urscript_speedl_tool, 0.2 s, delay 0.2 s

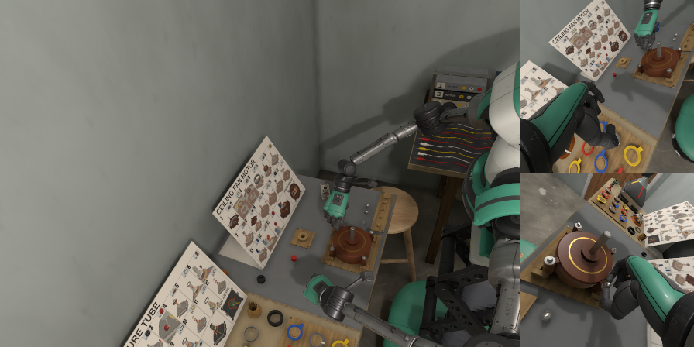R 138 1177 895, 1 100 0, -49 0 -87, 3, tips 18 33 106, 19 59 108, 6 44 74, -10 40 66, -21 39 59. L 54 1048 539, 16 98 9, 52 -1 -85, 31, tips 16 -15 107, 16 -78 108, 6 -44 75, -10 -40 66, -22 -39 59. Base. Camera 1235, -9 70 71, 99 13 0

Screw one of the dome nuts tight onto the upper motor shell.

speedl(in_tool([0.002, -0.007, -0.004, 0.00, 0.02, 1.47]), a=5) # right
rq_move(255) # right
set_thumb([0.000, 0.003, -0.007]) # right
set_index([0.004, -0.009, -0.007]) # right
set_middle([-0.001, 0.001, -0.012]) # right
set_ring([0.000, 0.001, -0.012]) # right
set_little([0.003, 0.001, -0.012]) # right
speedl(in_tool([0.000, 0.000, 0.000, 0.00, 0.00, 0.00]), a=5) # left
rq_move(171) # left
set_thumb([0.000, 0.000, 0.000]) # left
set_index([0.000, 0.000, 0.000]) # left
set_middle([0.000, 0.000, 0.000]) # left
set_ring([0.000, 0.000, 0.000]) # left
set_little([0.000, 0.000, 0.000]) # left
set_base([0.000, 0.000, 0.00])
